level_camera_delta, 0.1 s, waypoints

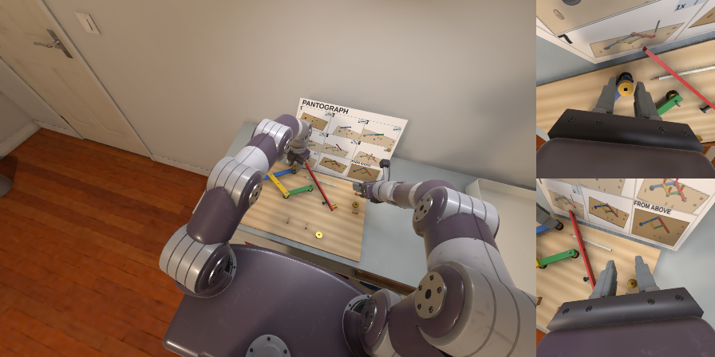R 355 719 430, -12 79 61, 98 0 18, 34. L 118 786 572, 0 100 0, 72 0 -70, 33. Base. Head 19 57. Camera 842, 0 84 54, 100 0 0

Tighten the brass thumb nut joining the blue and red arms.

R500500500 L500499500500503500500 B500500500 E503500
